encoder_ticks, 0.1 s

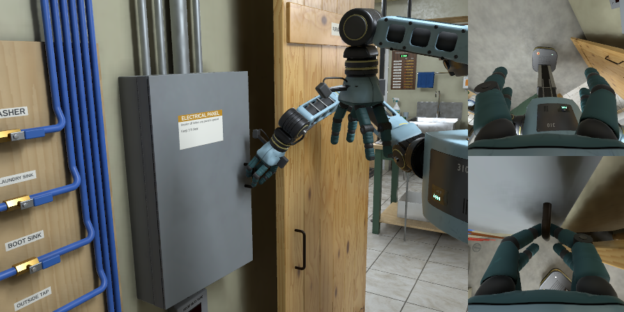R joints -17 127 22 116 -97 72 4, 507 -398 1297, 44 -42 -79, -73 -68 -4, 0, tips 19 -6 130, 19 6 130, -19 20 131, -19 -20 131. L joints 154 20 -120 77 -30 101 -37, 407 88 1478, -3 -6 -100, 9 -99 6, 112, tips 19 66 131, 19 -66 131, -19 -66 131, -19 66 131. Torso joints 888. Camera 800 864 1636, -18 -96 -20, -98 19 -3
1849,3489,2295,3365,942,2865,2091,0,19,-6,130,19,6,130,-19,20,131,-19,-20,131,3796,2276,677,2928,1710,3201,1627,112,19,66,131,19,-66,131,-19,-66,131,-19,66,131,888

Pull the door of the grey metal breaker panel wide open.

1880,3499,2327,3470,967,2879,2088,0,19,-4,129,19,0,128,-19,20,131,-19,-20,131,3793,2274,677,2925,1709,3201,1625,112,19,66,131,19,-66,131,-19,-66,131,-19,66,131,889
